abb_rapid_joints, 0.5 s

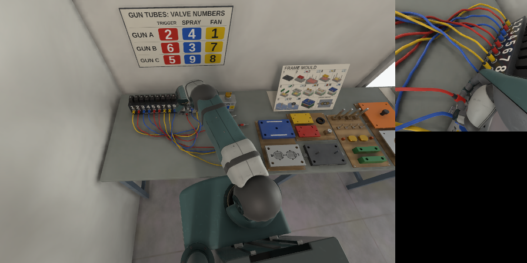R joints -12 82 55 30 -64, 691 109 41, 4 -54 -84, 32 80 -50, 1, tips 15 35 105, 18 57 109, 7 45 63. Torso joints 832. Base. Head -10 59. Camera 7 162 948, 51 -9 -86, -17 -98 0
MoveAbsJ [-11.9,81.7,54.7,30.1,-64.0], vmax, fine, tool0;
g_MoveTo 1.0;
Set_thumb [15.5,35.0,105.3];
Set_index [18.3,57.0,108.9];
Set_middle [6.5,45.1,62.8];
Set_torso [832.2];
Set_base [0.0,0.0,0.0];
Set_head [-10.0,59.0];

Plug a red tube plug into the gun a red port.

MoveAbsJ [-11.9,82.3,53.4,30.7,-64.0], vmax, fine, tool0;
g_MoveTo 0.0;
Set_thumb [18.8,48.5,98.3];
Set_index [21.5,41.8,98.8];
Set_middle [6.6,44.3,63.3];
